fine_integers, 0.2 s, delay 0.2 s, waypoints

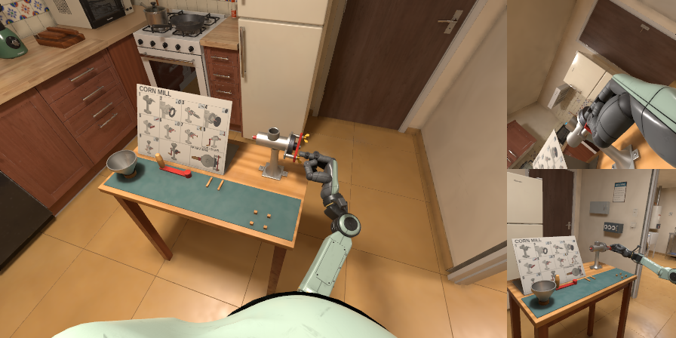R 653 184 180, 7 98 17, 98 -10 19, 0, tips 27 53 97, 23 56 149, 8 53 89, -14 49 80. Base. Head 31 49. Camera 96 40 739, 56 34 -75, 52 -85 0
65308,18367,18043,-10418,-11841,-14937,0,2720,5257,9659,2331,5637,14857,769,5280,8931,-1369,4855,7957,0,0,0,5490,8513

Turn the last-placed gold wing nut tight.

66136,18562,17136,-12060,-10830,-13266,0,2730,5259,9622,2170,6223,15033,771,5279,8920,-1371,4855,7946,0,-1,-5,5467,8517
